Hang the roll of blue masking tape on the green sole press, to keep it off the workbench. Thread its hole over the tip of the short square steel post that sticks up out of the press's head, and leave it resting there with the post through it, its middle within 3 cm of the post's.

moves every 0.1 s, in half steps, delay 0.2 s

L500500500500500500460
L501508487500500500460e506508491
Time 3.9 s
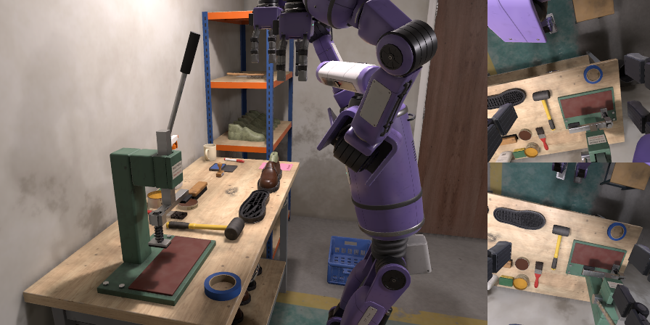C517 R519514575500600500473500404128e566486637 L533522516500600500473500404128e584503463

L504520466500500500460e517520479
L501536447e512536461
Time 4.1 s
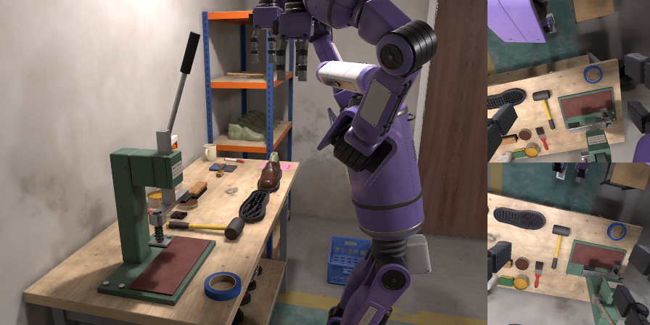C517 R518514576500600500473500404128e566486637 L533523515500600500474500404128e585503463

L492554436500500500460e497552445
L480570437500500500460
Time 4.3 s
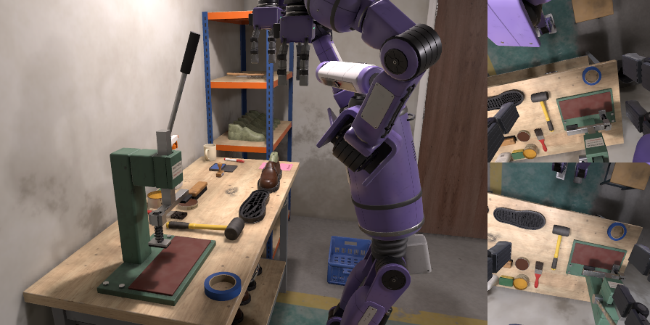C517 R519514576500600500473500404128e566486637 L534526509500600501474500404112e586507458

L469580446497500499462
L461584456497500499500
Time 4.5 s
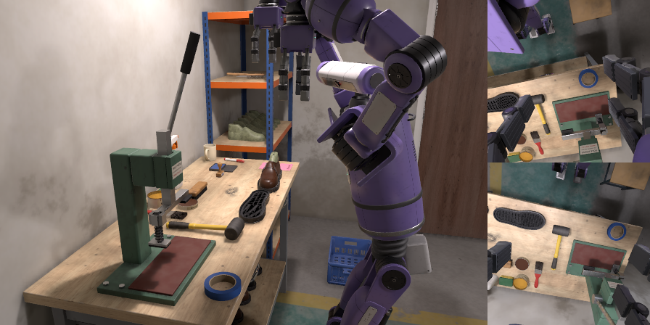C517 R519514575500600500473500404128e566486637 L532534502500600501473501404072e584515451

L458586465
L456586474498500501500e501528480
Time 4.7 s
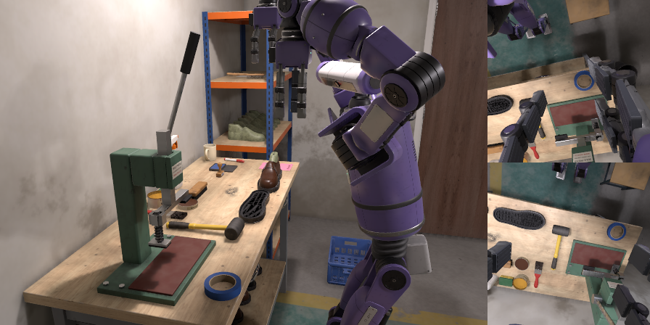C517 R518514575500600500473500404128e566486637 L527544497500600501473501404055e581522445

L454588478498500504500e511514491
L452588481499498506500e511510495
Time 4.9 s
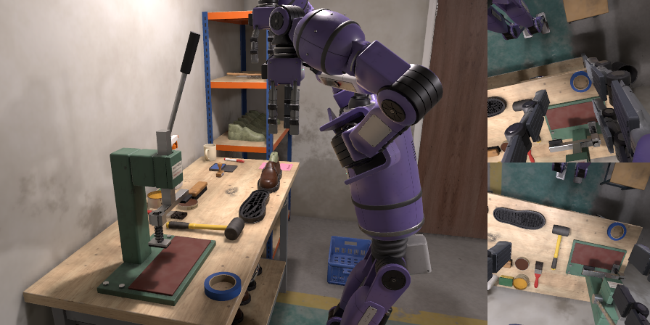C517 R518514575500600500473500404128e566486637 L522553494500600501473501404055e581526443

L450590485502498506500
L448590486502500506500
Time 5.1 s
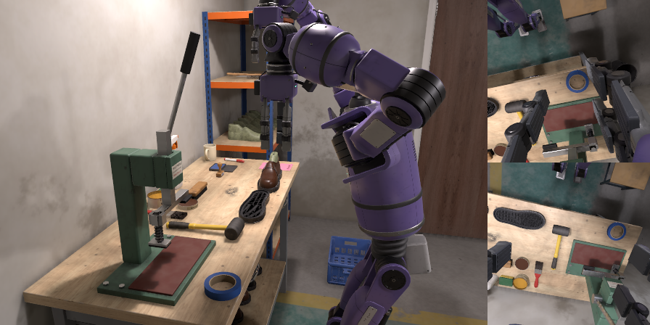C517 R519514575500600500473500404128e566486637 L517563492499600501474500404055e581527442

L449588488500500507500
L451588491
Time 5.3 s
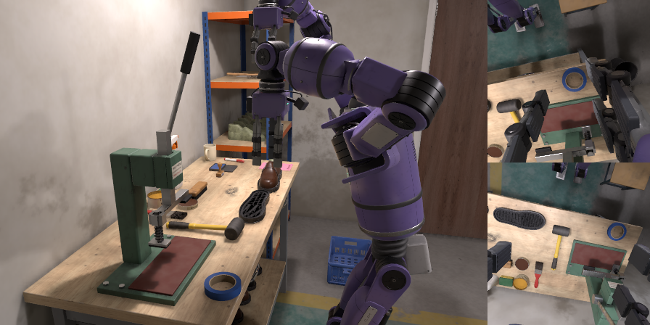C517 R518514575500600500473500404128e566486637 L511573491497600502473501404055e581528442

L451590494500498507500
L450592497
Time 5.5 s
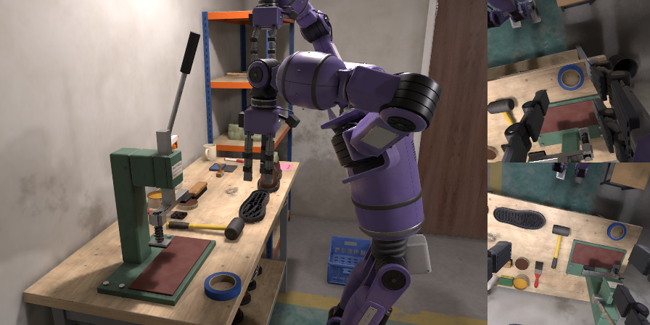C517 R519514575500600500473500404128e566486637 L506583490495600502474500404055e578528441

L450590497502500506500
L451592499503500508500
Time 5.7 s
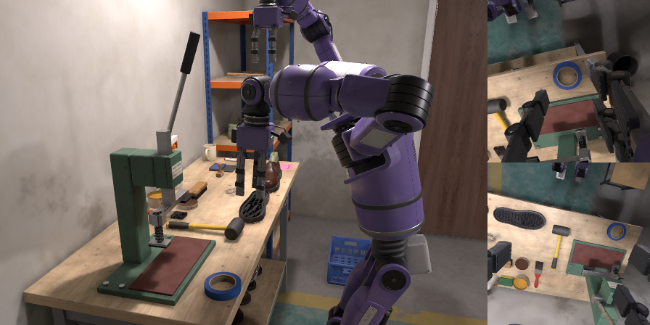C517 R519514575500600500473500404128e566486637 L501593490493600502474500403055e574529441

L453592497500498507500
L456594498500498507500
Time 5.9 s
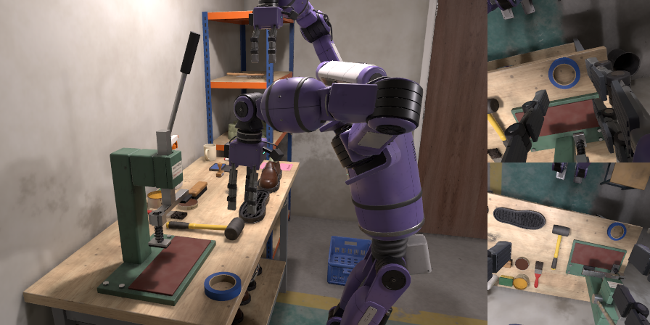C517 R518514575500600500473500404128e566486637 L495603490491600503474501404055e570530441

L458594501500498507500
L462594501502498506500
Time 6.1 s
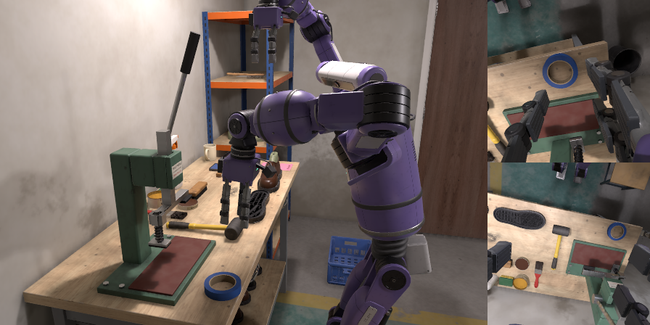C517 R519514575500600500473500404128e566486637 L491614490490599503474500403055e564532440

L464596500502500506500
L468596499500500507500
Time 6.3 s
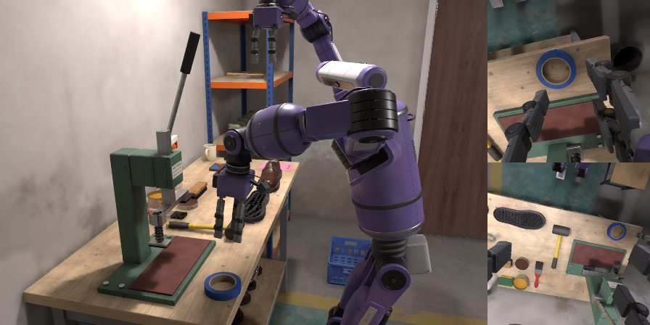C517 R518514575500600500473500404128e566486637 L486624490488599504474500403055e558536440

L477594501500498507500
L484582501
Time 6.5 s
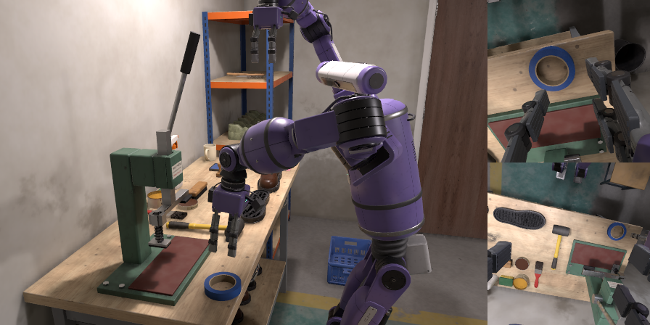C517 R518514575500600500473500404128e566486637 L483635490486599504474500403055e552540440

L492566498
L497540499
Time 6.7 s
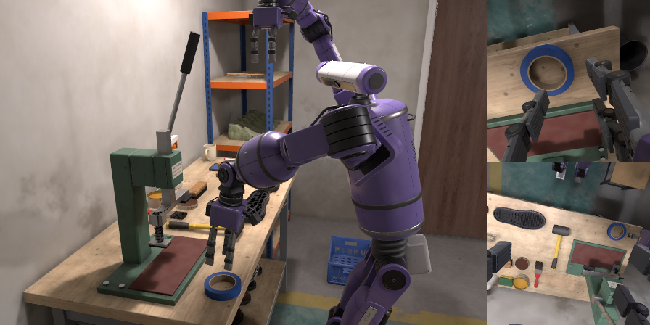C517 R518514575500600500473500404128e566486637 L481644490484599504475500403055e548544440

L500516500
hold
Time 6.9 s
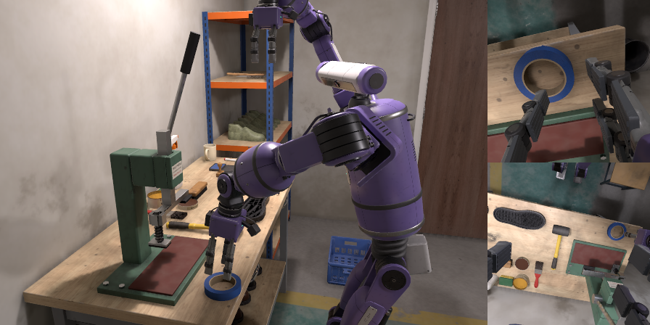C517 R518514575500600500473500404128e566486637 L481649490484599504475500403055e545546440

hold
L499504498
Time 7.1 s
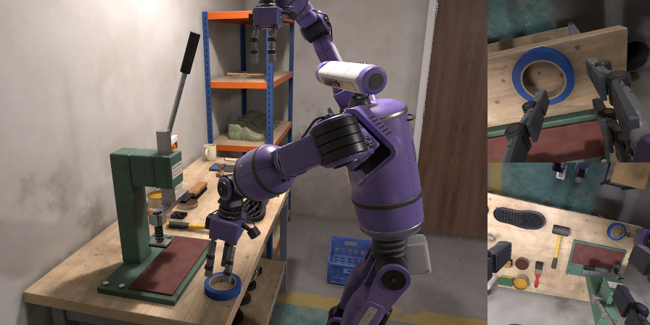C517 R519514575500600500473500404128e566486637 L481650490484599504475500403055e545546440

L494530502
L492556505
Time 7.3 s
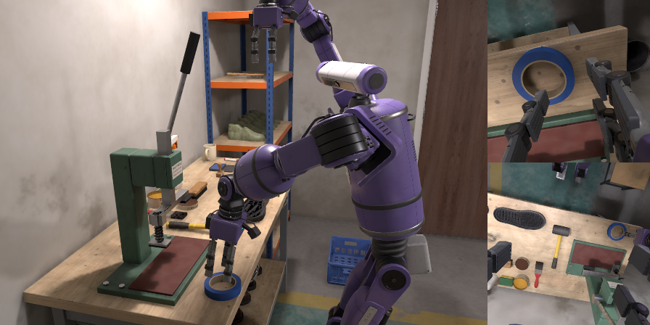C517 R519514575500600500473500404128e566486637 L480650490484599504475500403055e545547440

L491568508502502499500
L489566505
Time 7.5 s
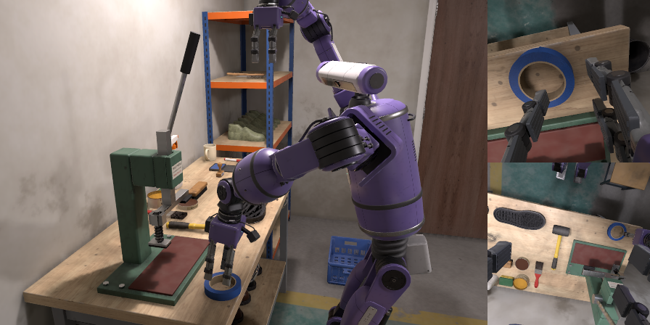C517 R519514575500600500473500404128e566486637 L480656491484599504475500403055e542551440

L491556504
L494540502
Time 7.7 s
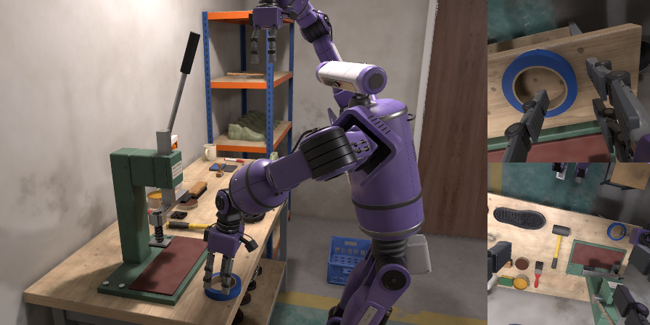C517 R518514575500600500473500404128e566486637 L478663492485599505474501403055e539556440

L498520501
hold
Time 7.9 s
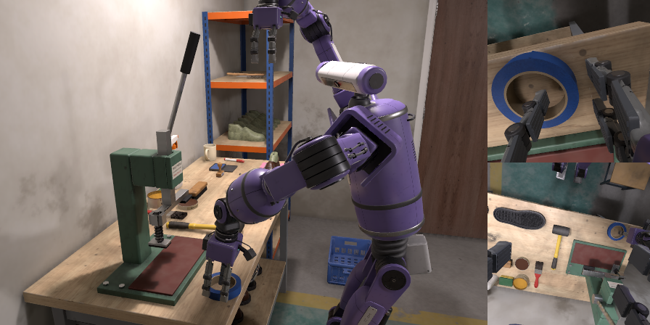C517 R518514575500600500473500404128e566486637 L478668492485599505474501403055e537559440

hold
hold
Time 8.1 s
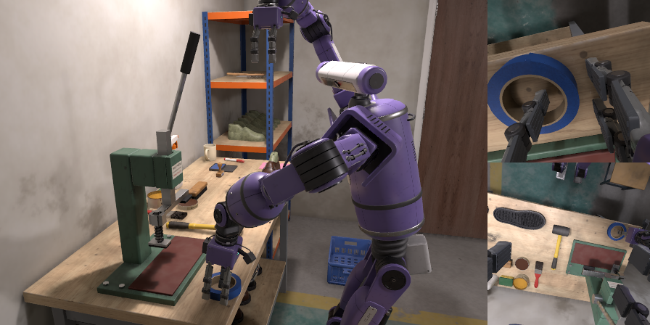C517 R519514575500600500473500404128e566486637 L478669492484599505474500403055e536559440

L498500501500500500460
L498500501500500500460
L500500500500500500460
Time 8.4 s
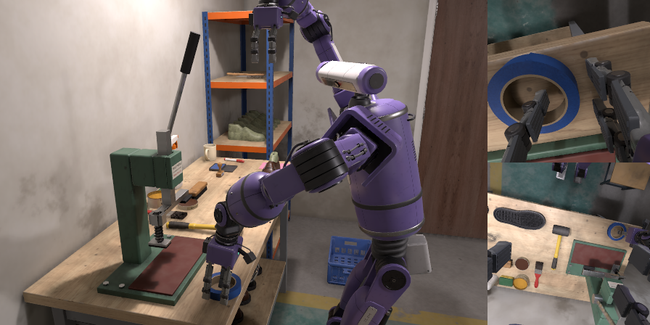C517 R519514575500600500473500404128e566486637 L478669492484599505474500403055e536559440

L500500500500500500460
L500500500500500500464
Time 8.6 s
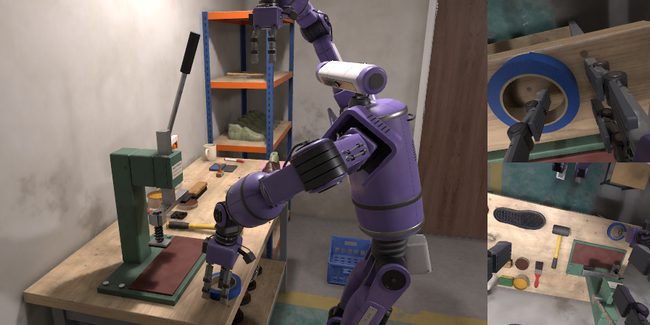C517 R518514575500600500473500404128e566486637 L478669492484599505474500403036e536559440

L500500500
hold
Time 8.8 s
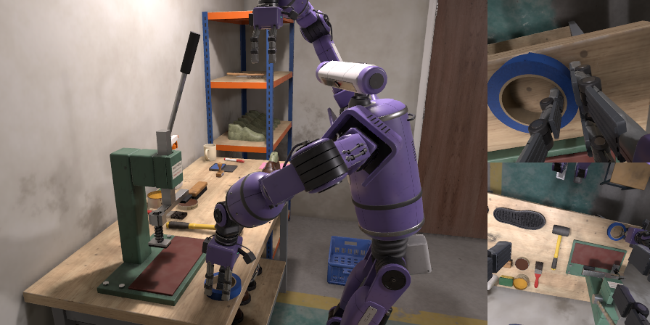C517 R519514575500600500473500404128e566486637 L478669492484599505474500403015e536560440

hold
hold
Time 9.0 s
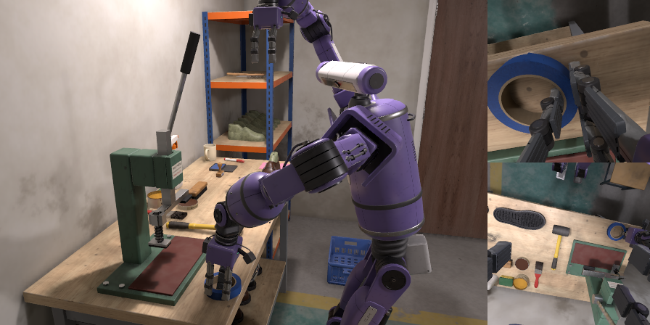C517 R518514575500600500473500404128e566486637 L478669492484599505474500403015e536560440

hold
hold
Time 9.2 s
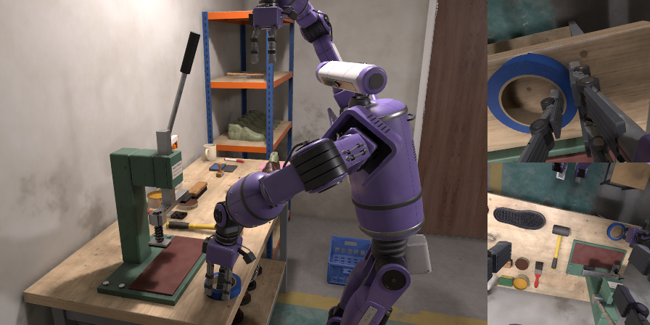C517 R518514575500600500473500404128e566486637 L478669492484599505474500403014e536560440

hold
L499474503
L498448504
L496424505499500503500
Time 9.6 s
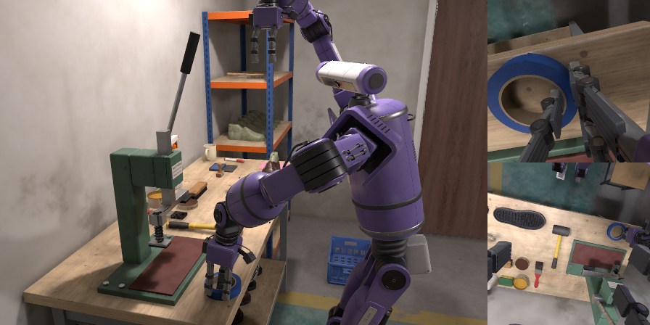C517 R518514575500600500473500404128e566486637 L478669492485599505474500403014e537558440

L498410508
L494400509501500502500
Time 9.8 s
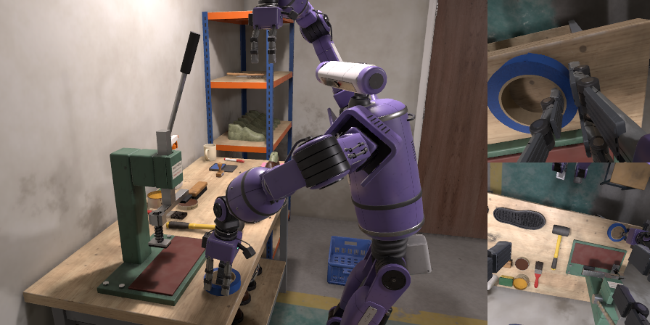C517 R518514575500600500473500404128e566486637 L477661492484599504474500403014e539554440

L491398508502500503500
L491398508502498503500
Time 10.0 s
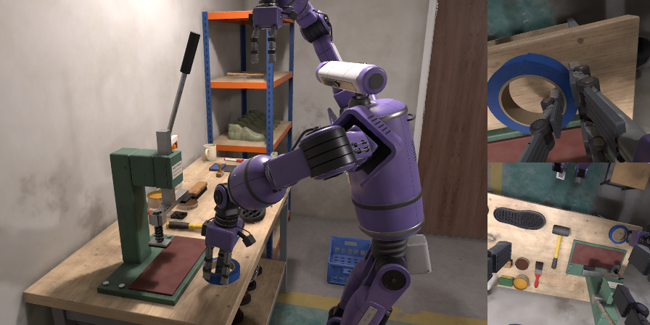C517 R519514575500600500473500404128e566486637 L477651493483598504474500403014e543549440

L489398509502498503500
L487398509501500504500
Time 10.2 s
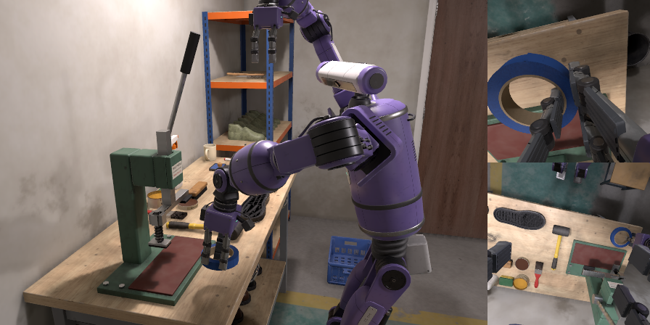C517 R518514575500600500473500404128e566486637 L476639494481598505474500403014e546544440

L486398507501500504500
L484400508502500503500
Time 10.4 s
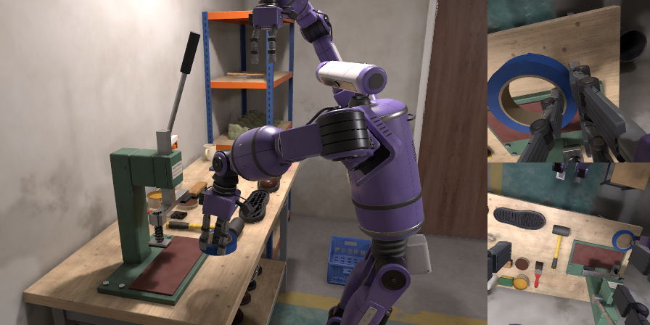C517 R518514575500600500473500404128e566486637 L475628495479598505475500403014e549541440

L482400509503500505500
L479400509
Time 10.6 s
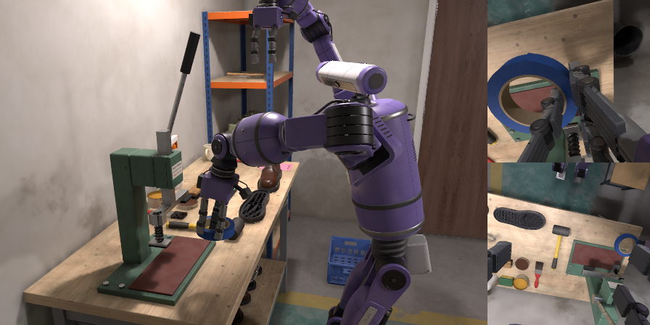C517 R519514575500600500473500404128e566486637 L473616496478597505475500403014e551539440

L479400509501500504500
L479402512501500504500
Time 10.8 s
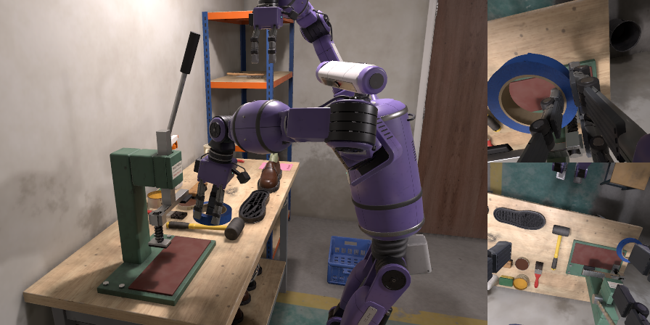C517 R518514575500600500473500404128e566486637 L471605497476597506475500403014e551538440

L476402511501498504500
L474402512501498504500
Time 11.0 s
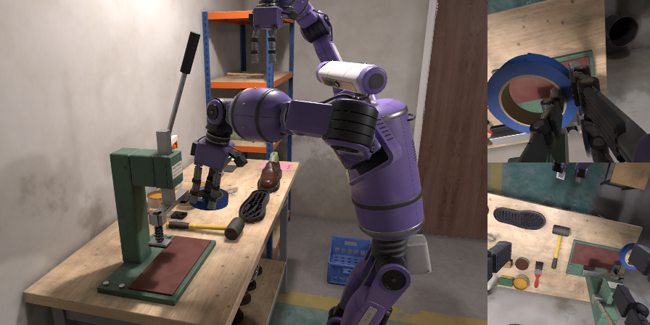C517 R519514575500600500473500404128e566486637 L469594498475596506475500403014e549539441

L471402514502500506500e448516515
L467404515502500506500
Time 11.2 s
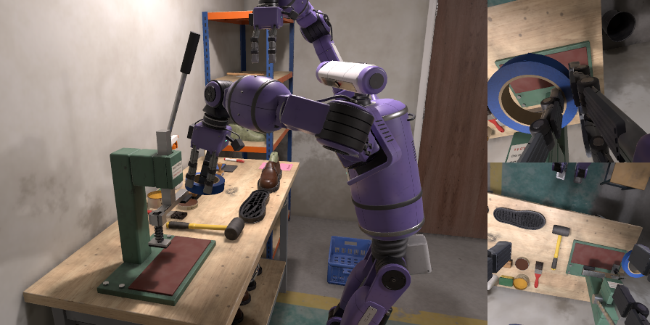C517 R519514575500600500473500404128e566486637 L467583499473596507475500403014e544542442

L466404518
L463408520501498504500
